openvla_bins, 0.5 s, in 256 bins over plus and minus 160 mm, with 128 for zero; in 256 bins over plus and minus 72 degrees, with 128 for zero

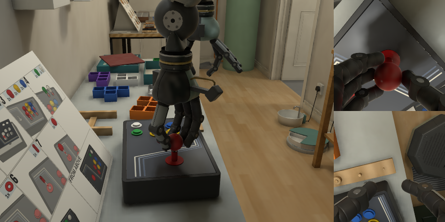R 95 -114 895, 1 93 38, 99 4 -13, 29, tips 0 -24 145, 23 103 129, 0 23 146, -23 102 130. L 15 56 640, -1 92 39, -68 28 -68, 28, tips 0 22 144, 23 -15 145, 0 -24 148, -23 -13 145. Base. Camera 404, -1 -92 -38

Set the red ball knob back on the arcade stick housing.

128 128 128 128 128 128 59 128 128 128 128 128 128 128 128 128 128 128 128 128 128 128 128 225 169 28 128 128 128 128 128 128 128 128 128 128 128 128 128 128 128
